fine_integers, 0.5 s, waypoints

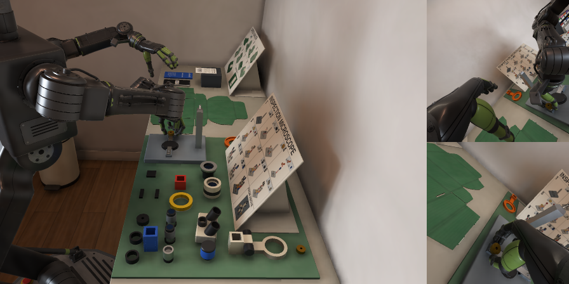R 530 -11 56, 0 0 -100, 74 -67 0, 30, tips 15 25 124, 24 69 125, 6 69 125, -10 41 64, -22 40 56. L 601 127 256, 13 -49 -86, -23 83 -50, 96, tips 15 12 123, 21 -106 124, 4 -106 125, -13 -107 122, -28 -104 102. Base. Camera -244 -915 778, 63 55 -54, 69 -73 6
53007,-1057,5589,28678,12791,72,2961,1463,2456,12410,2407,6894,12511,634,6940,12539,-976,4063,6363,-2188,3988,5634,60078,12702,25615,-4040,29412,-7972,9600,1509,1200,12308,2108,-10566,12423,400,-10620,12530,-1252,-10690,12154,-2812,-10438,10221,0,0,0

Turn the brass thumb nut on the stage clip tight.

52886,-1114,5537,17699,25973,-64,2988,1501,2461,12430,2402,6956,12589,631,6982,12559,-976,4025,6523,-2169,3974,5929,60072,12709,25595,-4040,29417,-7945,9600,1509,1197,12310,2108,-10565,12424,400,-10619,12530,-1252,-10690,12154,-2812,-10438,10221,3,1,2
